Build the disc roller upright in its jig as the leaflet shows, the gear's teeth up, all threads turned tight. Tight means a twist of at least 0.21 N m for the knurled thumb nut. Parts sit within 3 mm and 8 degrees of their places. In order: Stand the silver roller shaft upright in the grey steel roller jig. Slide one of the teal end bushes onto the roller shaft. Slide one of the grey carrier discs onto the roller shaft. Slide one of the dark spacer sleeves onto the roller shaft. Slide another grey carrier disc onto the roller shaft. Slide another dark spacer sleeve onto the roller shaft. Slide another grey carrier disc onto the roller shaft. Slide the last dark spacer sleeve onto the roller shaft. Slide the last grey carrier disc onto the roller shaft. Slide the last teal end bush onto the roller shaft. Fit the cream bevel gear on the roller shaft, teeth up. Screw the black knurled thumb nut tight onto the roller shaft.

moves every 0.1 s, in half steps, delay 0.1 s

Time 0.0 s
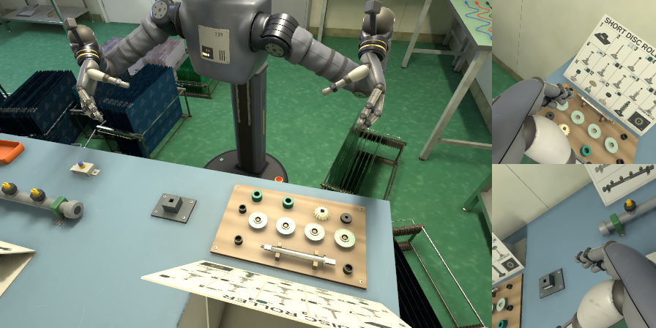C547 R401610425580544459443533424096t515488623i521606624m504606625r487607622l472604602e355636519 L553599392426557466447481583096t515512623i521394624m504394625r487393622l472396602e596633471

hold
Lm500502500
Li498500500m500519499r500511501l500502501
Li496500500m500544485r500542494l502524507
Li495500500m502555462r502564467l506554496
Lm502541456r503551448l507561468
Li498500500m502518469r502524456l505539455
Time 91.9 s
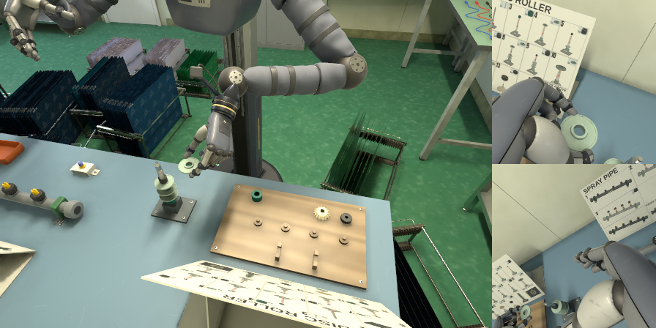C547 R389559416578544455439533428096t515488623i521606624m504606625r487607622l472604602e348586513 L459617369431568475466500594031t515486624i515426625m506455563r490458556l478459551e559599425

L429496516500512502500
L436504514500510500500e448522484
L448508512500508500500
L470506507500506500500
hold
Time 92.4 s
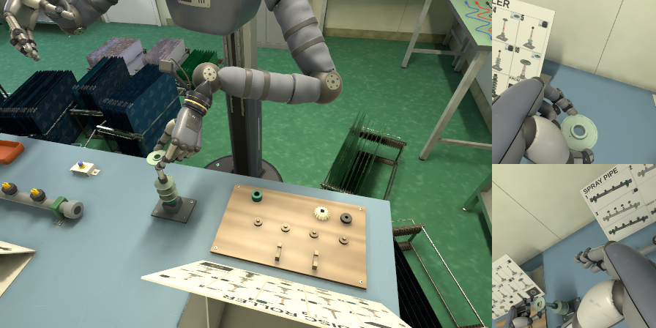C547 R389559416578544455439533428096t515488623i521606624m504606625r487607622l472604602e348586513 L442617373429568482475500597031t515486624i515426625m506455563r490458556l478459551e547605422

hold
hold
hold
hold
L498512500t502481497r500499499
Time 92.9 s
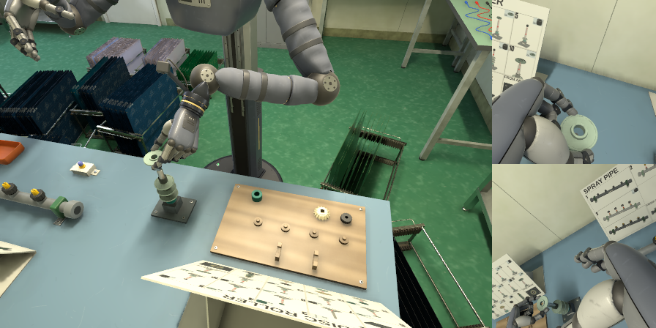C547 R389559416578544455439533427096t515488623i521606624m504606625r487607622l472604602e348586513 L442617373429568482476500597031t515486624i515426625m506455563r490458556l478459551e547605422

L500526498
L500534498
L502534500
L500538502
L500542500
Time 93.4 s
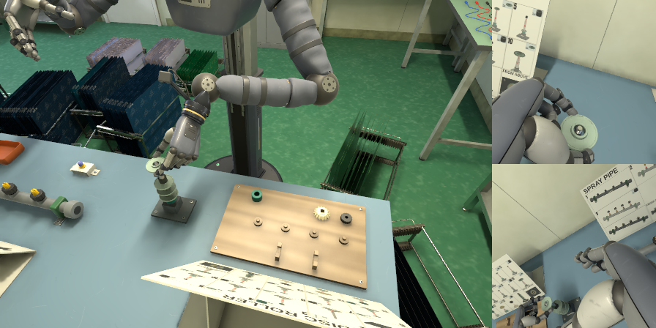C547 R389559416578544455439533428096t515488623i521606624m504606625r487607622l472604602e348586513 L442625373429568482476500597031t516486624i515426625m506455563r490457556l478459551e547607426

L500540500e502506510
L500532500
L500518500
hold
hold
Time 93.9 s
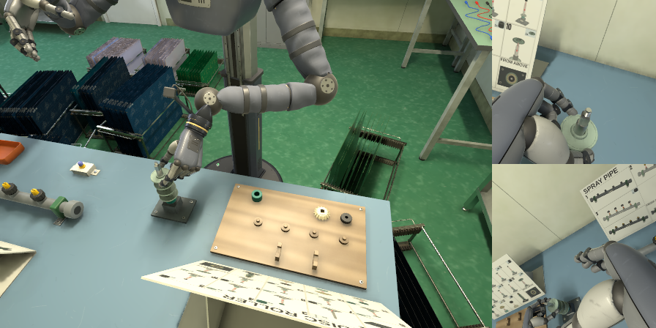C547 R389559416578544455439533428096t515488623i521606624m504606625r487607622l472604602e348586513 L442633373428567482476500597031t516486624i515426625m506455563r490457556l478459551e547608428

hold
L500500500500498500500t501491499i501509498
Lt500501500i500501500
Lt500502500i500499500
L504498502500498500500t500502500i500497500
L524490507500494500500t500503500i500496500
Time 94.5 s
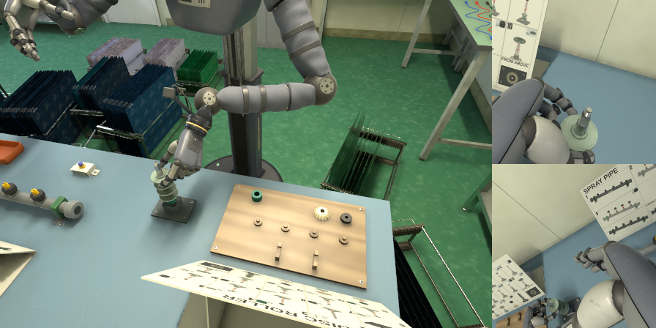C547 R389559416578544455439533428096t515488623i521606624m504606625r487607622l472604602e348586513 L442633373429567481475500597034t516489624i515425625m506455563r490457556l478459551e547609428

L548482514500492500500t500507500i500490500m500501503r500501502l500501501
L565482518500490500500t500504500m500500506r500504503l500502505
L575492518500488500500t500501500m500500507r500502506l500501504e561472520
L582510515500486500500m500500506r500501504l500501503e563470526
L584528513500484498500m500501505r500500503l501501504e561470534
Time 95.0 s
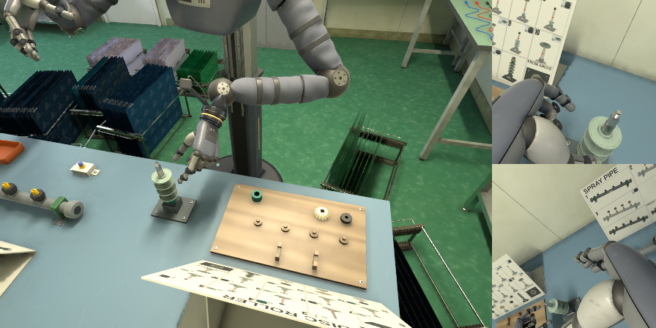C547 R389559416578544455439533427096t515488623i521606624m504606625r487607622l472604602e348586513 L457630377431567475466500594043t516493624i515415625m506456569r490460560l478460555e562603434

L584540513502484498500t499499500m500500504r500500502l501501504
L584546511500484500500t499500500r500500502l501500504
L586548511500484500500r500500502l500500502
L586548511500484498500r500500502e545468533
L584546511500486498500r500500502
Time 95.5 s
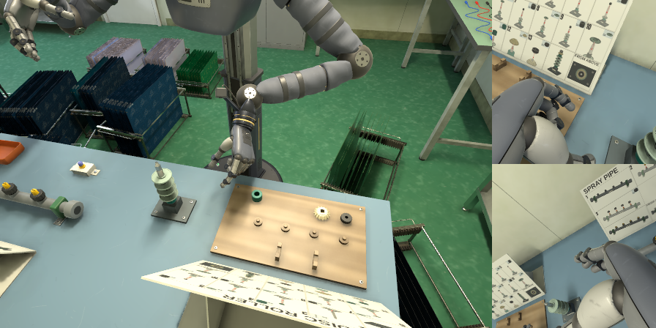C547 R389559416578544455439533427096t515488623i521606624m504606625r487607622l472604602e348586513 L481642380436568465452500588042t515492624i515414625m506456574r490460564l479461559e576595444

L580544511500486498500r500500502
L574542510500486500500
L568538512500486500500e518496551
L558532510502488498500e510508560
L546524507502492498500e504510554
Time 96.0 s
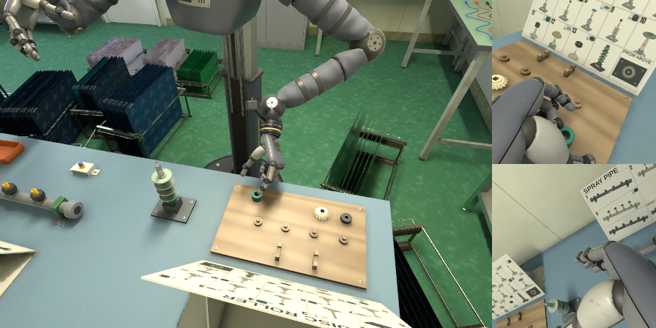C547 R389559416578544455439533427096t515488623i521606624m504606625r487607622l472604602e347586513 L502653382441569458441500581042t515493624i515414625m506456574r490460566l478461560e582591456

L526512505500496500500
hold
hold
hold
L494508496t500496500i500504500
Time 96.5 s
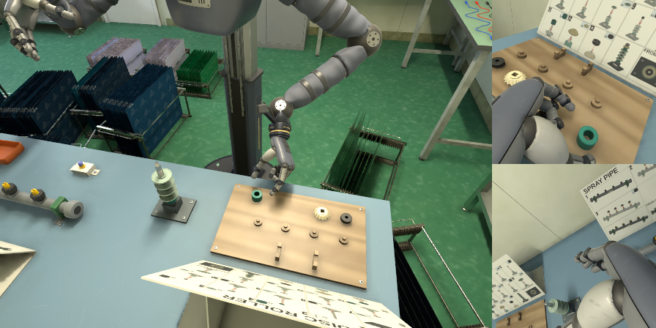C547 R389559416578544455439533428096t515488623i521606624m504606625r487607622l472604602e347586512 L507656383442569456439499579042t515493624i515414625m506456574r490460566l478461560e583591460

L488516490t500495500i500505500
L486518488t500495500i500505500
L488518490t500496500i500505500
L488518492t500496500i500505500
L490518492498498498500i500505500
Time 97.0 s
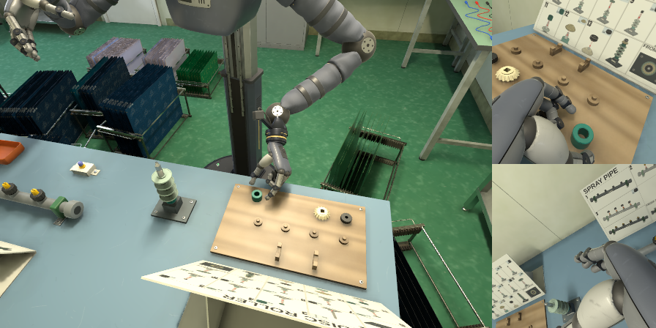C547 R389559416578544455439533428096t515488623i521606624m504606625r487607622l472604602e347586512 L504660380442569456439499579033t515487624i515421625m506456574r490460566l478461560e578597460

L494518496t500496500i500505500
L496516498500500500500t500496500i500505500
L498510498t500496500i500505500
Lt500496500i500505500
Lt500496500i500505500
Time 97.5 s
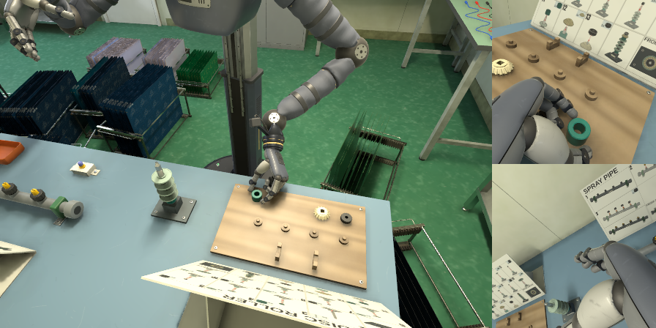C547 R389559416578544455439533428096t515488623i521606624m504606625r487607622l472604602e347586512 L502664379443569456439500579023t515481624i515429625m506456574r490460566l478461560e576600461

Lt500496500i500505500
Lt500496500i500505500
Lt500496500i500505500
Lt500496500i500503500
Lt500495499i500506498
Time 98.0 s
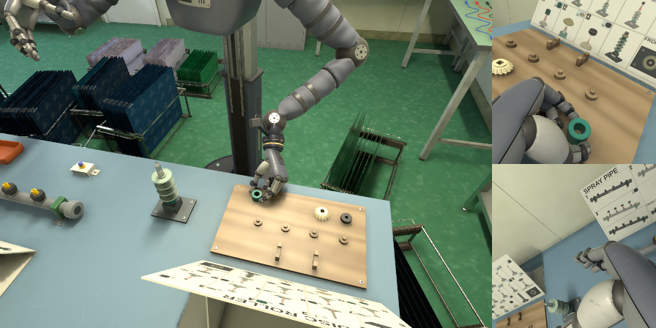C547 R389559416578544455439533428096t515488623i521606624m504606625r487607622l472604602e347586512 L502664379443569456439500579017t515477624i515434626m506456574r490460566l478461560e576600461

Lt501488497i502512496m500500497r500500497l501499498
Lt501483495i502517494
Lm500500497r500500497l501500497
Lt501483496i502516495m500500497r500500497l500500497
Lm500500497r500500497
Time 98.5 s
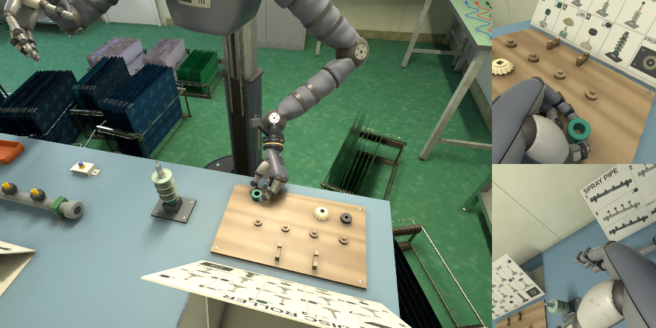C547 R389559416578544455439533428096t515488623i521606624m504606625r487607622l472604602e347586512 L502664379443569456439500579015t515476624i515436625m506456571r490460563l479461557e576600461

L500496500m500500497r500500497l500500498
L500480500m500500497r500500497l501499498e510486488
L498462500500502500500
L490442500500508500500m500500497r500499497l500499498
L478426497500512500500e523460465
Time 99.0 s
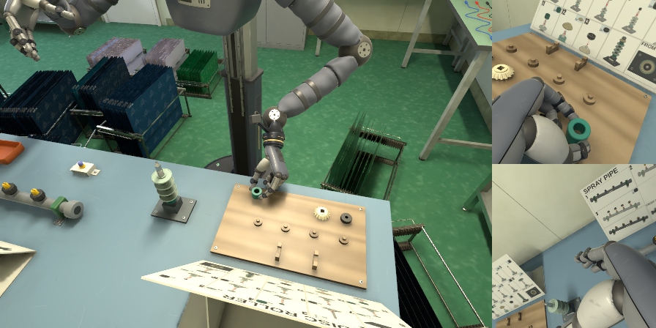C547 R389559416578544455439533427096t515488623i521606624m504606625r487607622l472604602e347586512 L502658379442569456440500580015t515475624i515436625m507456566r491460559l479460553e579595458

L454422493500512500500m500500497l500500498e509472454
L430424490500514500500e492494450
L420424491500516500500m500499498r499499499l500499499e480506449
L418424491500516500500e474510449
L420424491500516500500e466514447
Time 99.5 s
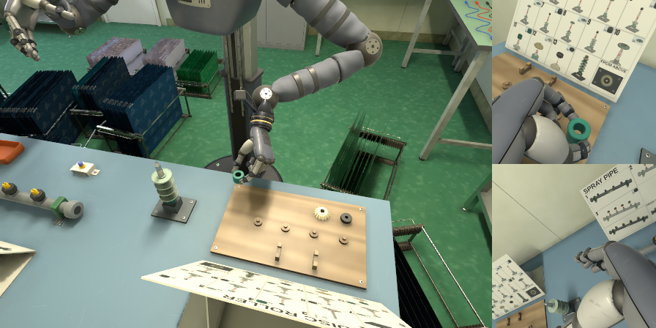C547 R389559416578544455439533428096t515488623i521606624m504606625r487607622l472604602e348585513 L486637378437569464451500587015t515475624i515436625m507455563r490459556l479459551e577593444

L420424491500516500500r500498499e460518447
L420428491500516500500e450524446
L418432489500516500500e442526446
L420448489500514502500e438528452
L424466492500512502500
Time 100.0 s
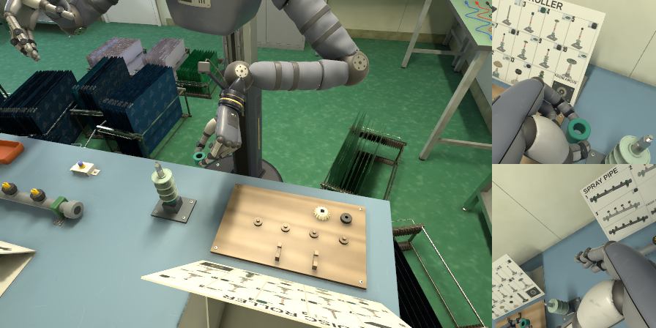C547 R389559416578544455439533428096t515488623i521606624m504606625r487607622l472604602e347586513 L463617375433569474464501593015t515475624i515436625m507455562r490457556l478458551e562600430

L426484492500512500500
L428494492500512500500
L436502494500510500500
L446508494500508500500
L468506497
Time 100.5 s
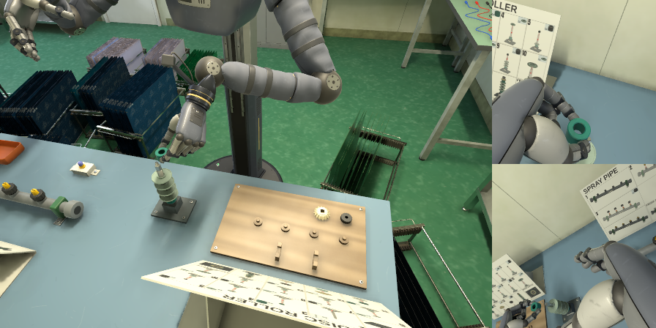C547 R389559416578544455439533428096t515488623i521606624m504606625r487607622l472604602e347586512 L444615374431569481474500597015t515475624i515436625m507455562r490457556l478458551e545607424

hold
hold
hold
hold
hold
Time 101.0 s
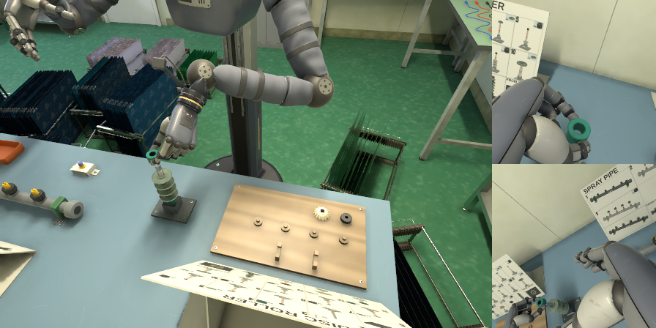C547 R389559416578544455439533427096t515488623i521606624m504606625r487607622l472604602e347586512 L442615373430569482475500597015t515475624i515436625m507455562r490457556l478458551e544607424

L500512500
L500524500e508500506
L500530500
L502532500t500483495
L500534502
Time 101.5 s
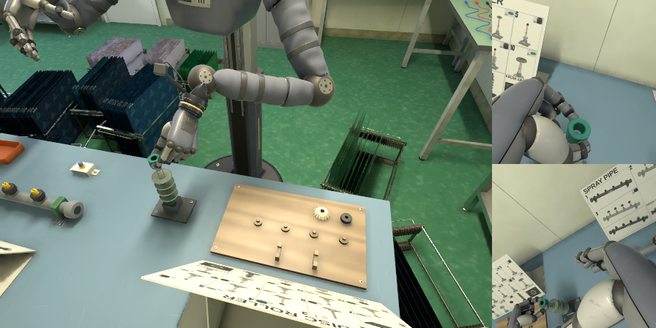C547 R389559416578544455439533427096t515488623i521606624m504606625r487607622l472604602e348586513 L442622373430569482475500597015t515475624i515436625m507455562r490457556l478458551e545608426

L500532502
L500532500
L500528500
L500516500
hold
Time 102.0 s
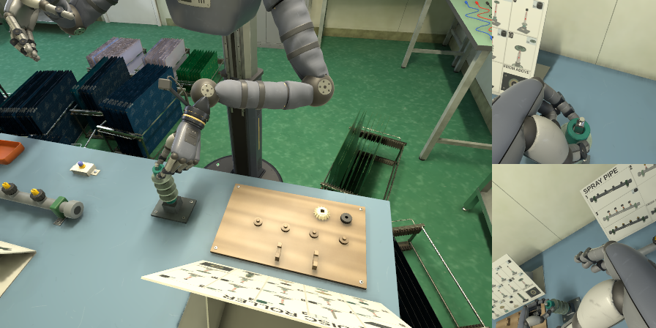C547 R389559416578544455439533428096t515488623i521606624m504606625r487607622l472604602e348586513 L441629373430569482475500597015t514475624i515436625m507455562r490457556l478458551e545610429

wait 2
Lt501484496
Lt501489498i502508498m500500501
Lt500504502i500492502m500500502r500501502
Lt500521503i499472502m500502506r500500503l500501501
Lt499533500i499465500m500502508r500502508l500501503
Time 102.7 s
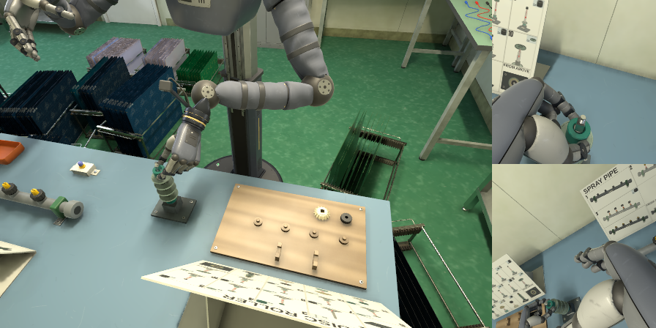C547 R389559416578544455439533427096t515488623i521606624m504606625r487607622l472604602e348586513 L442629373430569482475500597019t515477625i515432626m507455564r490457556l478458551e545610429

Lt501530497i501472497m500500506r500502505l500501505
Lt501518496i501484496m500500506r500501503l500501504
Lr500500502
Lr500500502l500500502
hold
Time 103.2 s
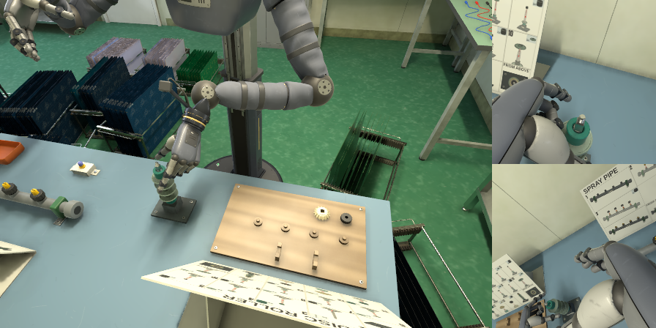C547 R389559416578544455439533428096t515488623i521606624m504606625r487607622l472604602e348586513 L441629373430569482475500597070t515511623i515395624m507457574r490459563l478460556e545610429

Lt500501500r500500502
Ll501500501
hold
Lr500501501
Ll500501501
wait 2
L528488507502490498500t500494502i500512502
L556478514504482498500t500488502i500518497e530492509
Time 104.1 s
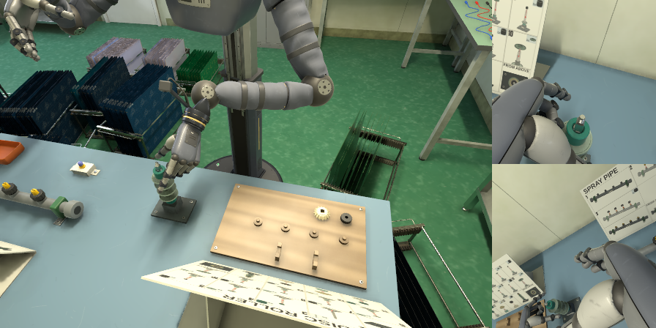C547 R389559416578544455439533428096t515488623i521606624m504606625r487607622l472604602e348586513 L442629373431570481474500597071t515512623i515395624m507457574r490460566l478461559e546610429

L572482516504476496500t500489501i500516495e540488513
L580490513506474496500t500489499i500513485
L588506505506470496500t500492495i500505492
L592524497506468494500t500490490i500504493
L594534491506466494500t500489486i500501499e541486527
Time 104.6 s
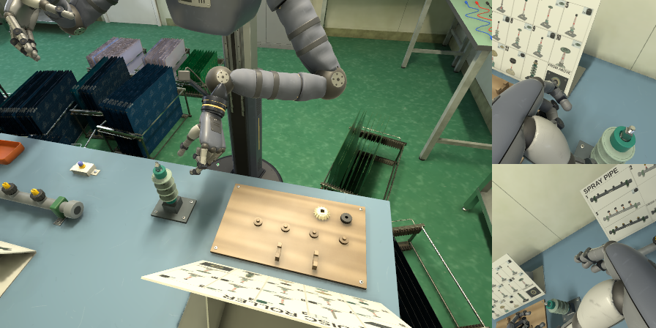C547 R389559416578544455439533427096t515488623i521606624m504606625r487607622l472604602e348586513 L466628376441573467448496586040t516493620i515419613m507457574r490460566l478461559e558607436

L596536489506466494500t500491497i500505497r500500499e541482525
L596538489506466494500t499502502i500501497r500499500e537484527
L596538489506466494500t500500497e531486527
L594536489506466494500t500499497i500500501e527488523
L594536491506466494500t500493496i501505500m500500498r500500498l501500498e523488521
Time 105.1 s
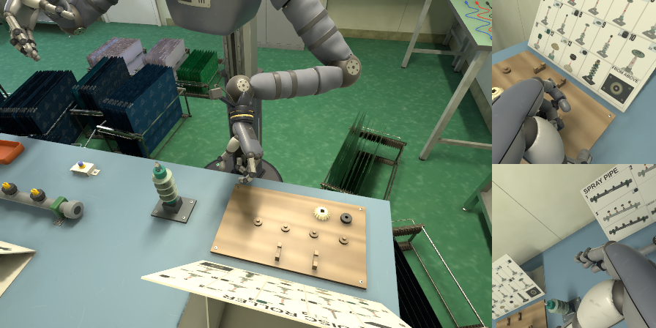C547 R389559416578544455439533427096t515488623i521606624m504606625r487607622l472604602e348586513 L493638372457578455424495565033t516486613i516421609m507457574r490459566l478461559e568602443

L594538489506466494500t499499497i500501499m499500500r500501500l501500501e521488521
L594538489506466494500t500498499i501503498m500500499r500500499l501500500e517490519
L594536489506466494500t500502497i499497500m500500501r500500501l500500501e513492516
L594536489506466494500t500499497i500500499e510494514
L590536489506466494500t500501497i499497500m500500501l500500501e506498512
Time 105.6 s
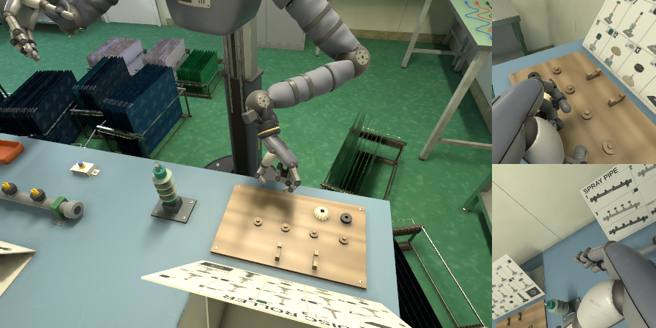C547 R389559416578544455439533427096t515488623i521606624m504606625r487607622l472604602e348586513 L518647369474582449408496540029t515484610i516423609m506457573r490460566l479461559e573599448

L586536491506468494500t500501499i500498500e502502510
L582536493506470494500e500502508
L574534492506472494500e498504504
L562530494504476496500e496506502
L548524496504482496500
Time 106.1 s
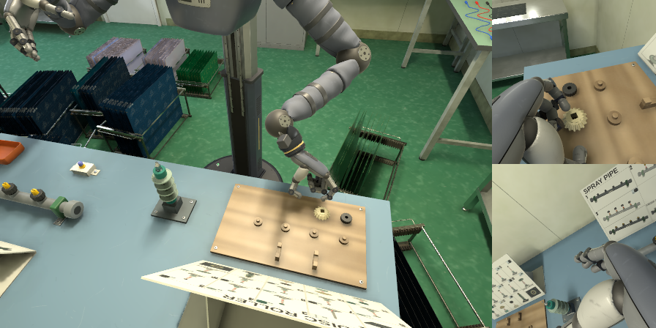C547 R389559416578544455439533428096t515488623i521606624m504606625r487607622l472604602e348586513 L542658366494586449401499511031t515485608i516421609m506457574r490460566l479461560e574600450

L526514499502490498500
hold
L500500500
hold
L500502498
L498518490
